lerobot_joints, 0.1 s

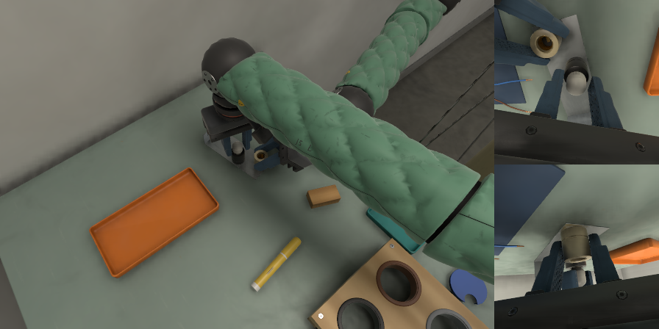R joints 21 7 -50 90 -16 -74 60, 761 79 23, 68 -8 -73, 11 99 0, 30. L joints 51 24 -72 80 56 -84 -20, 810 63 51, 0 0 -100, 95 30 0, 30. Torso joints 945. Camera 813 428 586, -3 -51 -86, -100 9 -1
{"right_j1.pos": 20.7, "right_j2.pos": 7.3, "right_j3.pos": -50.4, "right_j4.pos": 90.0, "right_j5.pos": -16.5, "right_j6.pos": -74.0, "right_j7.pos": 59.9, "right_grip.pos": 27, "left_j1.pos": 51.5, "left_j2.pos": 24.3, "left_j3.pos": -72.3, "left_j4.pos": 80.4, "left_j5.pos": 55.5, "left_j6.pos": -84.0, "left_j7.pos": -20.1, "left_grip.pos": 27, "t1.pos": 945.0}

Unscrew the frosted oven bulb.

{"right_j1.pos": 20.7, "right_j2.pos": 7.2, "right_j3.pos": -50.5, "right_j4.pos": 89.9, "right_j5.pos": -16.5, "right_j6.pos": -74.0, "right_j7.pos": 59.9, "right_grip.pos": 0, "left_j1.pos": 54.4, "left_j2.pos": 25.3, "left_j3.pos": -77.0, "left_j4.pos": 80.4, "left_j5.pos": 58.9, "left_j6.pos": -81.1, "left_j7.pos": -47.5, "left_grip.pos": 27, "t1.pos": 945.5}
